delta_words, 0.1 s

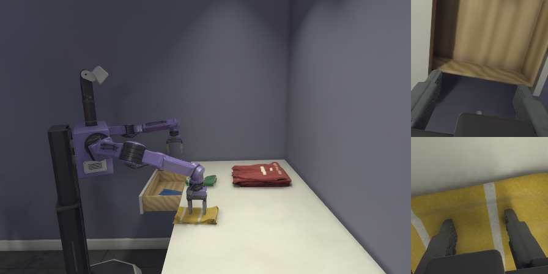R -60 640 1232, 1 100 -1, 99 -1 -13, 60. L -247 524 1964, 0 100 -8, -100 0 2, 89. Base. Camera 1456, -1 21 98, 100 3 0

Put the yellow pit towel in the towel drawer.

R left 1 down 1 away 30 tipaway 0 L right 0 B500500500
